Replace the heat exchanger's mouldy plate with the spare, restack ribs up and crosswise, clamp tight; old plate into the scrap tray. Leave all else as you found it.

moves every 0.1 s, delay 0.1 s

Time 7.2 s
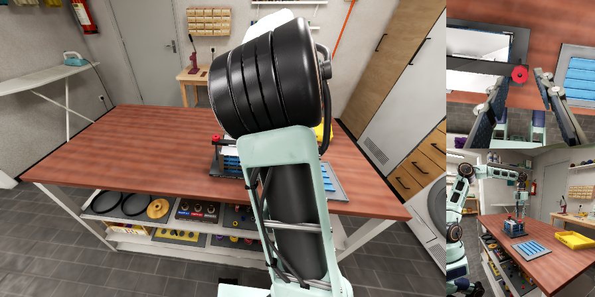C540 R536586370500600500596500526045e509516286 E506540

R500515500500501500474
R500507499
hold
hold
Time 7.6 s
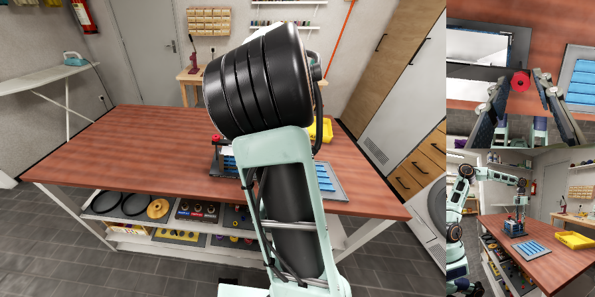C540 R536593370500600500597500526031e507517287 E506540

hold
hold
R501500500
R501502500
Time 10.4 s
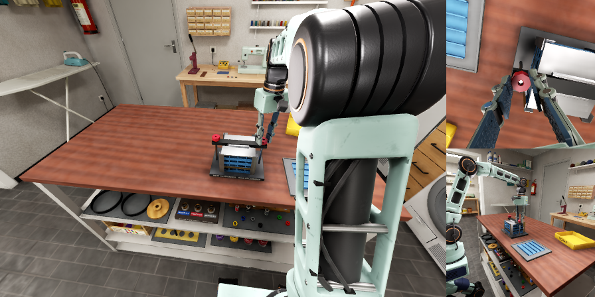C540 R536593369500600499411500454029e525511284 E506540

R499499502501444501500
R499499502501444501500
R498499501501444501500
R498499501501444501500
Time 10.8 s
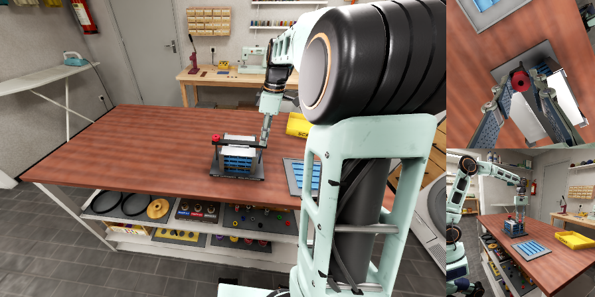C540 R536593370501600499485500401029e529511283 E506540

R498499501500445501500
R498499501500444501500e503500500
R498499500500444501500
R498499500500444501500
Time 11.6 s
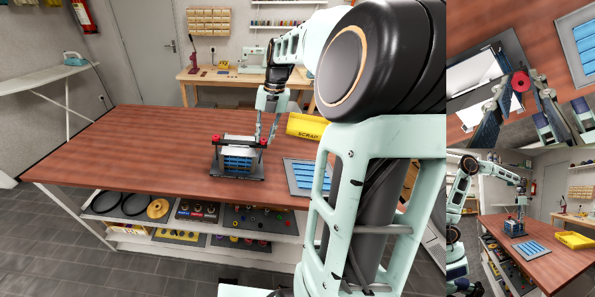C540 R536593370500600500598500480029e533510283 E506540

hold
hold
R499499499500501501510
R499499499500501501508
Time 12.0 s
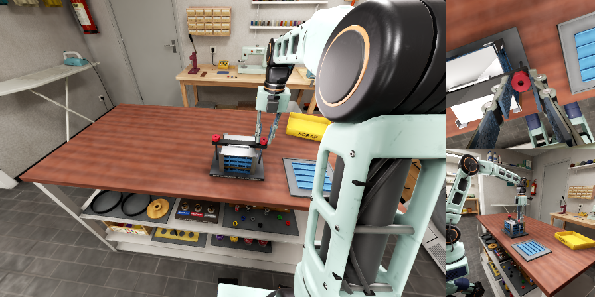C540 R536593370500600500598500482029e533510283 E506540

hold
hold
R500501500500504500500
R500500500500525500500
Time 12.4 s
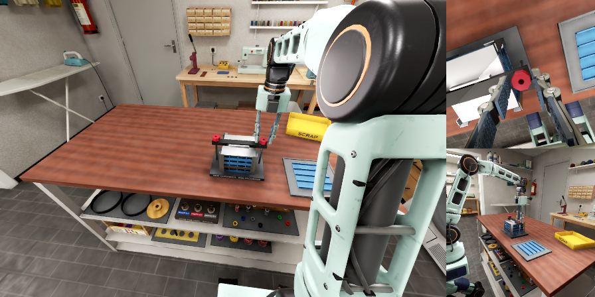C540 R536593370499600500598501479037e533510283 E506540

R500500500499547500500
R500500500499557500500
R500500500499559500500
R500500500500559500500e491501500
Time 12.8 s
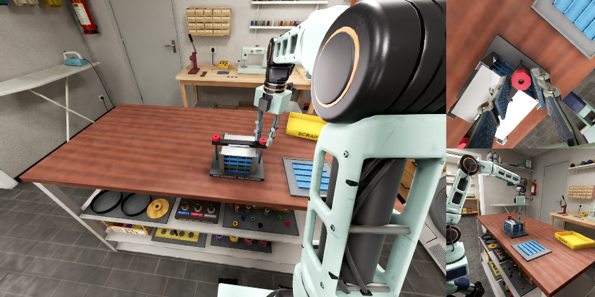C540 R536593370499600500563500423037e532510283 E506540

R500500500500559500500
R500500500499559500500
R501500500499559500500
R500500500500559500500
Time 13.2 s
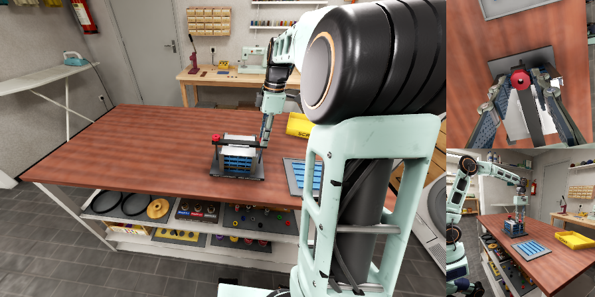C540 R536592370500600499468499405037e528511283 E506540

R499500500500559500500
R500500500500559500500
R500500500499560500500
R500500500499559500500e490501502
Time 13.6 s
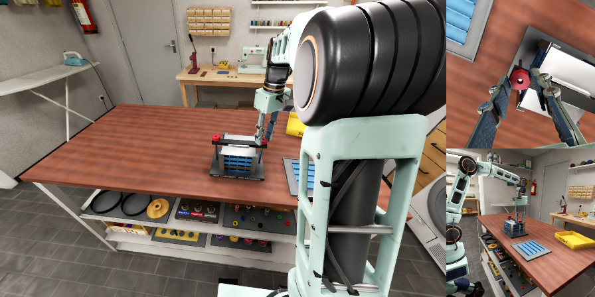C540 R536592370500600500410500456037e527511283 E506540

R500500500500559500500
R499500500500560500500
R500500500500560500500
R500500500500559500500
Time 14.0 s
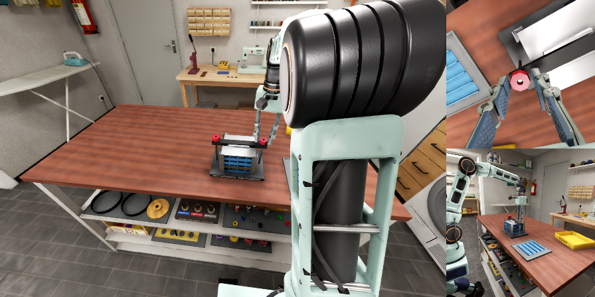C540 R536593370500600499409500543037e523511284 E506540

R500500500500559500500e489503502
R500500500500559501500
R499500500500559500500
R500500499499559500500
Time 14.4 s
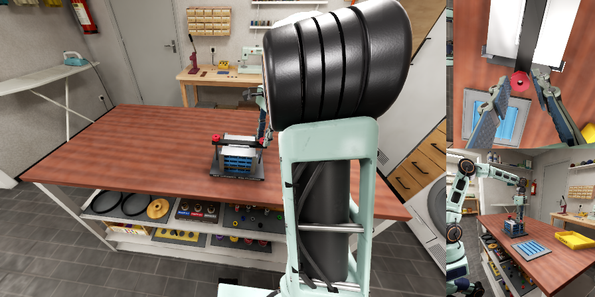C540 R536592370500600500488500599037e518513284 E506540

R500500500499559500500e486505504
R501500500500559500500
R500500500500559500500
R500500500500560500500
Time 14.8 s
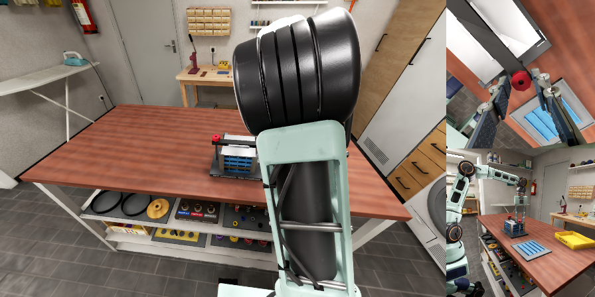C540 R536592370500600500561501579037e514514286 E506540

R500500501500559500500e482508505
R499500500499559500500
R499500500499555500483
R500500500500535500500
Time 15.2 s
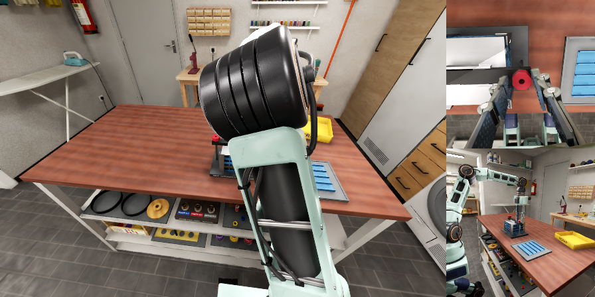C540 R536592370499600499600501492037e505518288 E506540

hold
hold
hold
hold
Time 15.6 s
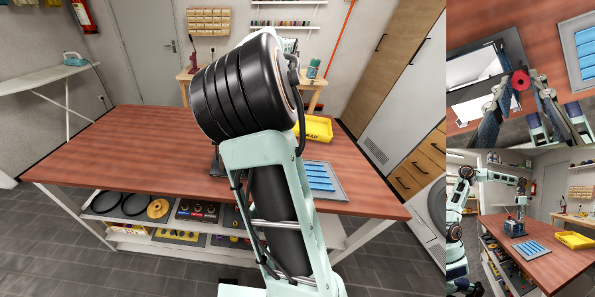C540 R536592370500600500598500481029e504519288 E506540

R498500500500496500500
R498500500500475500500
R498500500500452500500
R499500500500441500500
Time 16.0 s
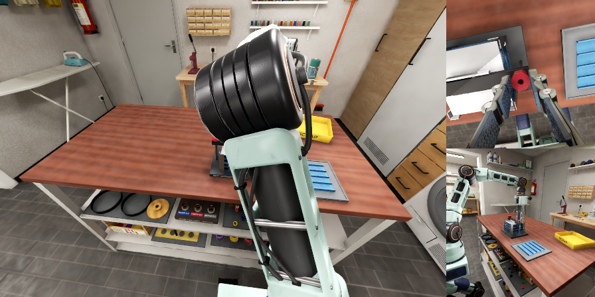C540 R536592370500600500599500516029e507517287 E506540

R499500500500439500500
R499500500500439500500
R499500500500440500500
R499500500501440500500
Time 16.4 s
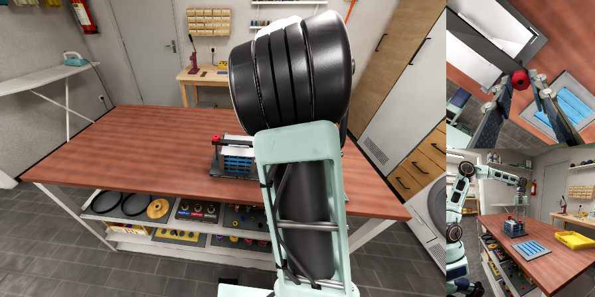C540 R536592370500600499548501588029e514514286 E506540

R499500500501440501500e510497497
R500500501501441501500
R500500501501441500500
R500500501501441501500
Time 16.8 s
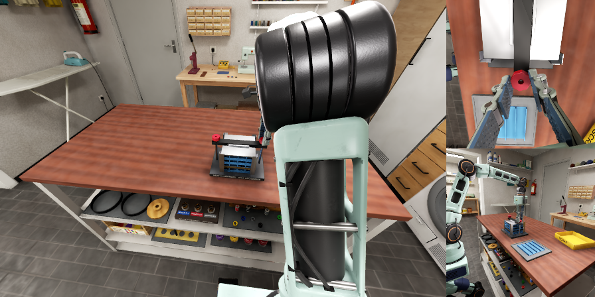C540 R536592370500600499472501596029e518513285 E506540

R500500501501440501500
R500500501501441501500
R500500501501441501500
R500500501501441501500
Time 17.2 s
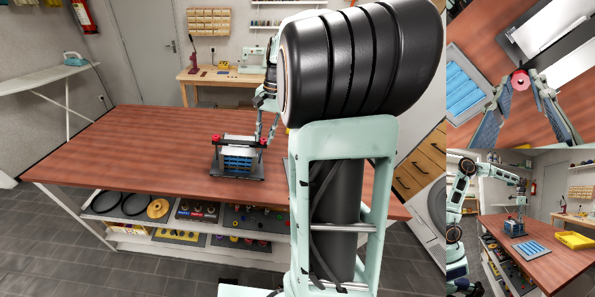C540 R536592370500600499407501538029e522512284 E506540

R500500502501440501500
R500500502500440501500
R500500502500441501500
R500500502500441501500
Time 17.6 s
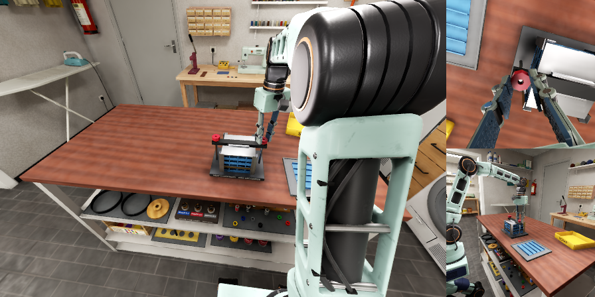C540 R536592370501600499419500441029e527511284 E506540

R500500501500441501500e504499500
R500500501500441501500
R500500501500440501500
R500500501500440501500
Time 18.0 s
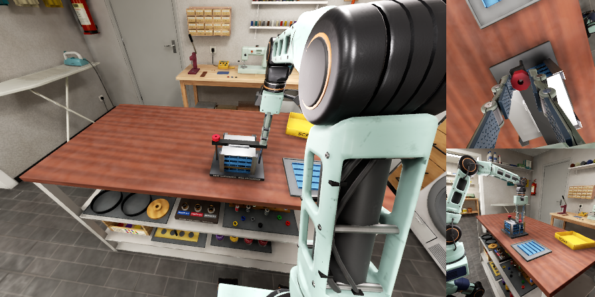C540 R536592370500600500484500401029e528511283 E506540

R500500501500441501500
R500500501500441501500
R500500501500440500500
R500500501500440500500
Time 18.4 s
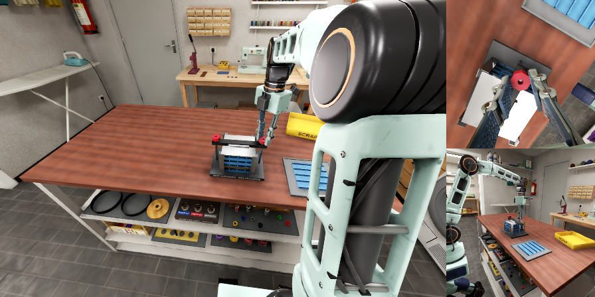C540 R536592370500600500567500426029e532510283 E506540

R500500501500445500500
R500500501500466500500
R500500501500487500500
hold
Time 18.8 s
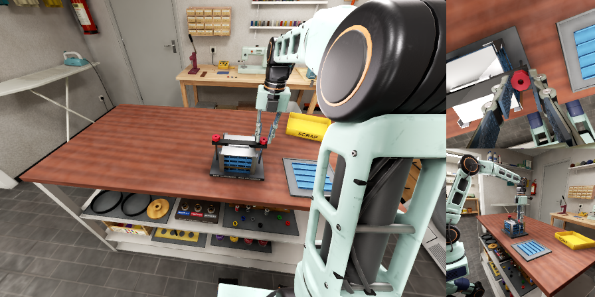C540 R536592370500600500598500481029e534510283 E506540

hold
R500500501500501500510
R500500501500501500508
hold
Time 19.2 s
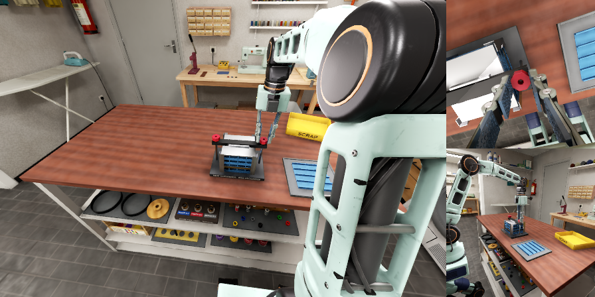C540 R536592370500600500598500482031e534510283 E506540

hold
R501500500500504500500
R500500500500524500500
R500500500500545500500e492500500
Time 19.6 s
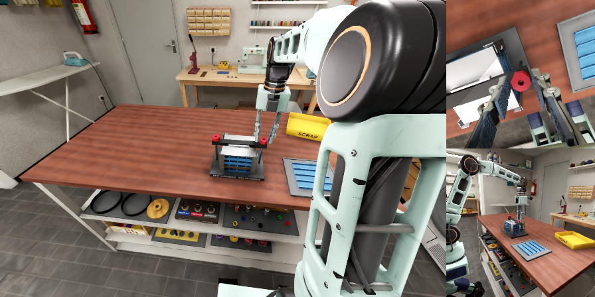C540 R536592370500600500597500475037e534510283 E506540

R500500499500554500500
R500500500500555500500
R500500500500555500500
R500500500499556501500
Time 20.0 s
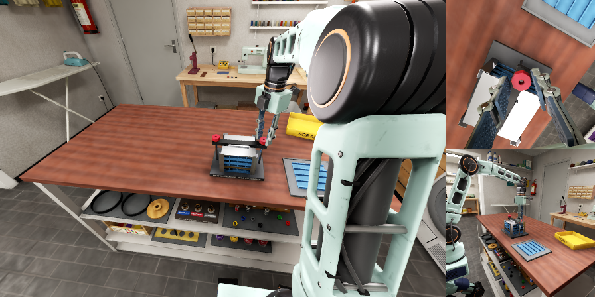C540 R536592370500600500540500408037e531510283 E506540

R500500500499557501500
R500500500500556500500
R499500499500555500500
R499500499500556500500
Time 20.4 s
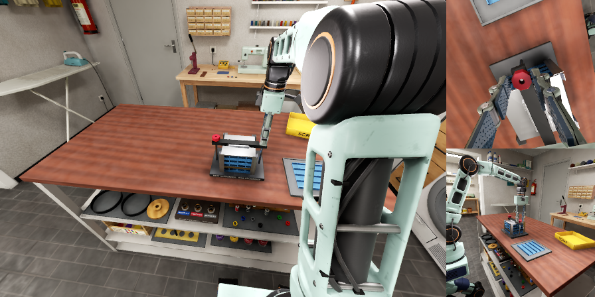C540 R536592370500600500467500405037e529511283 E506540

R500500500499556500500e490502502
R500500500499556500500
R500500501500556500500
R500500500500556500500
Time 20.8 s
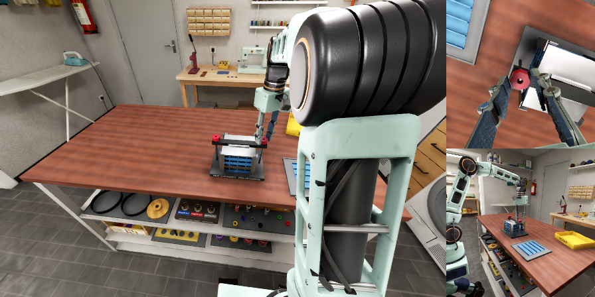C540 R536592370500600500404500472037e525511284 E506540

R500500500499556500500
R500500500499556500500
R500500500500556500500
R500500499500556500500
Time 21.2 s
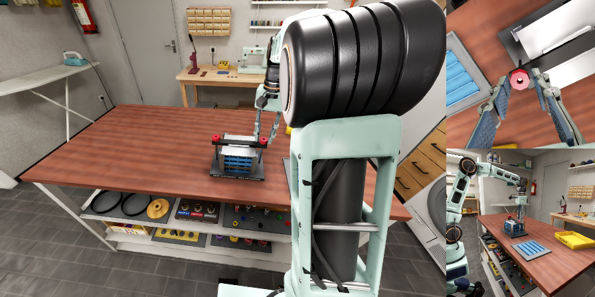C540 R536592370500600499410500544037e523512284 E506540

R500501500500556500500e489503501
R500501500500556500500
R499500500500556500500
R500499500500555500500
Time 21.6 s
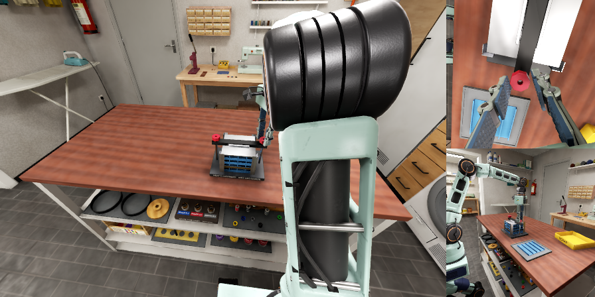C540 R536592370500600499473500596037e519512285 E506540

R500500500500556500500
R500501500499556500500e486504503
R500500500500557501500
R499500500500552500483
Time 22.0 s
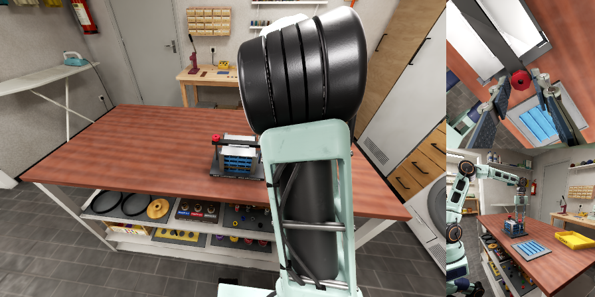C540 R536592370500600499554501584037e514514286 E506540

R500500499500532500500
R500500500500512500500
hold
hold
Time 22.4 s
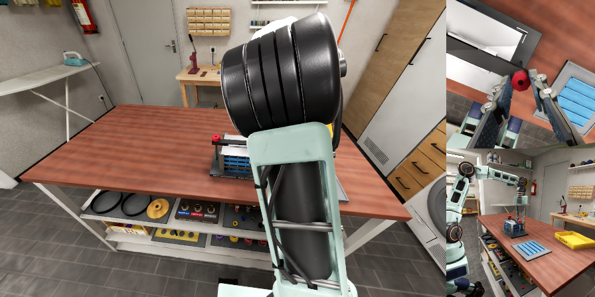C540 R536592370499600500583500556029e511515286 E506540

hold
R499500499500495500500
R500500499500476500500
R500500500500455500500
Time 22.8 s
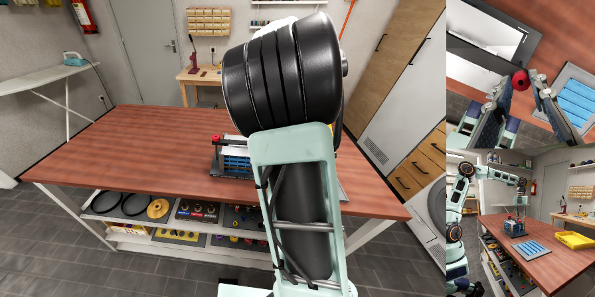C540 R536592370500600500579500562029e511515286 E506540

R500500500500445500500
R500500500500444500500e510498498
R500500500500444500500
R500500500500444500500
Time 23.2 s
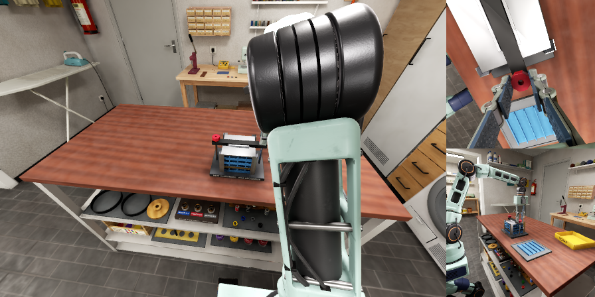C540 R536592370500600499510501599029e516513285 E506540

R501500501501444500500
R501500501501445500500
R501500501501444500500
R501500502501444500500
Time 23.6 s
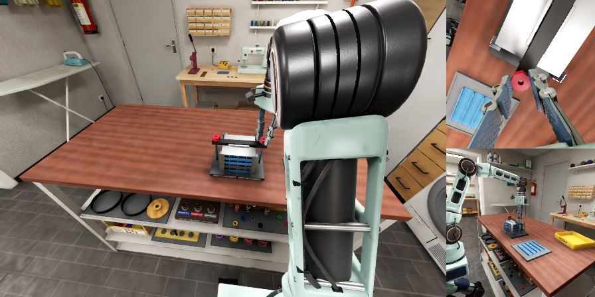C540 R536592370500600499432501573029e521512285 E506540

R501500502501444500500
R500500502501444500500
R500500502501444501500e504498499
R500500502501444501500
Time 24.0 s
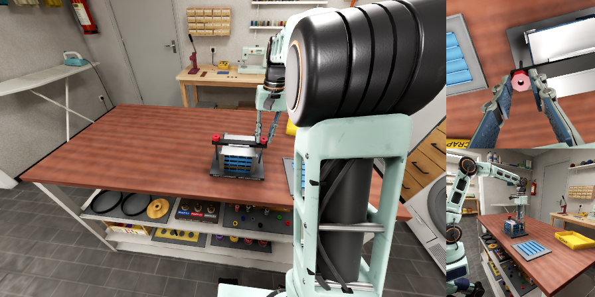C540 R536592370500600499400500497029e525511284 E506540

R500500502501445501500
R500499502501444501500
R499499502501444501500
R499499502501444501500
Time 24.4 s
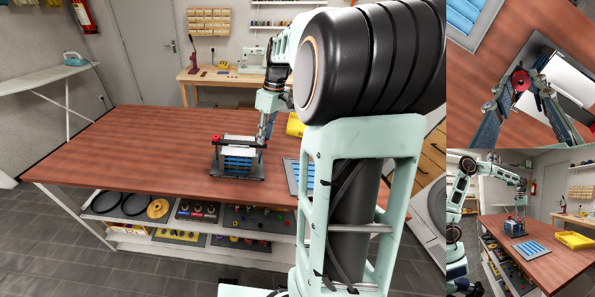C540 R536592370501600499436500424029e527511284 E506540

R499499502500445501500
R499499502500444501500
R499499502500444501500
R499499501500443501500
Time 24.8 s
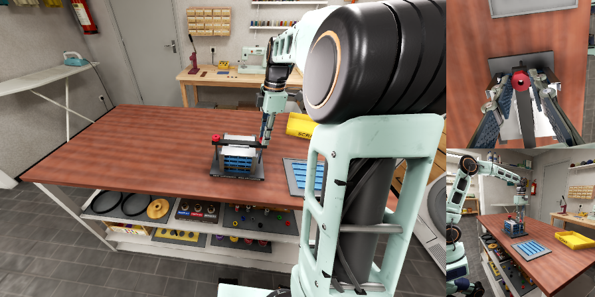C540 R536592370501600500514499401029e530511283 E506540

R499499501500444501500
R499499501500444501500
R500499501500444501500e503501501
R500498501500448501500
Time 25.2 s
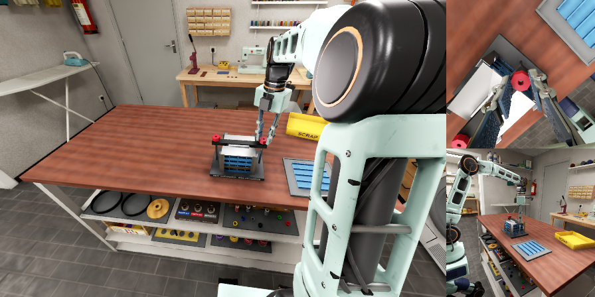C540 R536592370500600500589500455029e533510283 E506540

R500498500500468501500
R500497500
hold
hold
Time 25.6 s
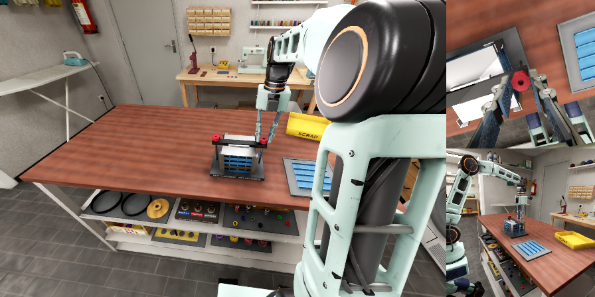C540 R536592370500600500598500482029e533510283 E506540

R500500500500500500500
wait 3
R500500500500500500510
R500500500500500500508
hold
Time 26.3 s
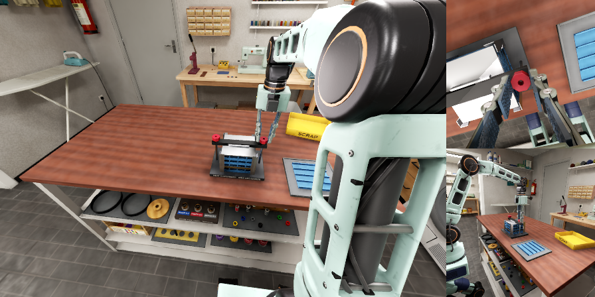C540 R536592370500600500598500482034e533510283 E506540

hold
R500500499500509501500
R500498499500530501500
R500497500499548500500
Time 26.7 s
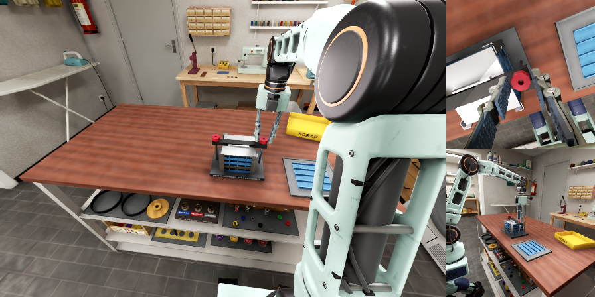C540 R536592370499600500595501470037e533510283 E506540

R500499500499555500500
R500501500500556500500
R500500500500556500500
R499500500499556500500
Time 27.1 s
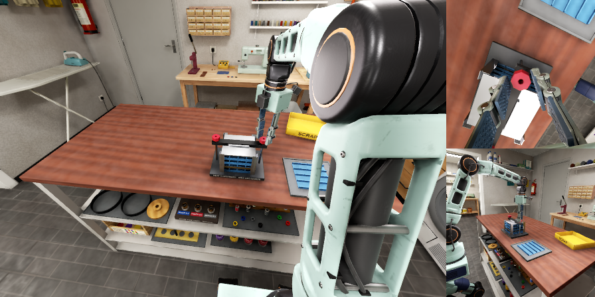C540 R536591370499600500544500410037e532510283 E506540

R500500500499556500500
R500500500500556500500
R500500500500556500500e491501500
R500500500500556500500
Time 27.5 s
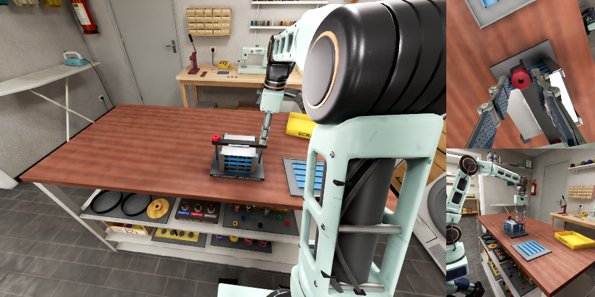C540 R536591370500600500462500408037e530511283 E506540

R499500500499556500500
R500501500499556500500
R500501500500556500500
R500500500500556500500
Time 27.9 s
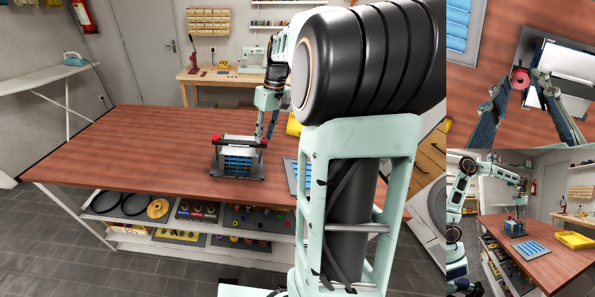C540 R536591370500600499405500468037e526511284 E506540

R500500500500556500500
R500501500500555500500
R500501499500556500500e490502501
R500500500500555500500
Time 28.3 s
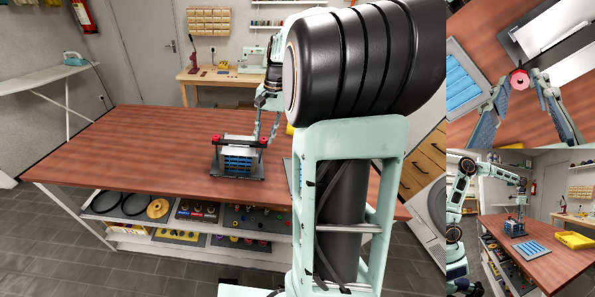C540 R536591370500600500413500550037e524511284 E506540

R499500500499555500500
R500500500499556501500
R500501500500556500500
R500500500500556500500
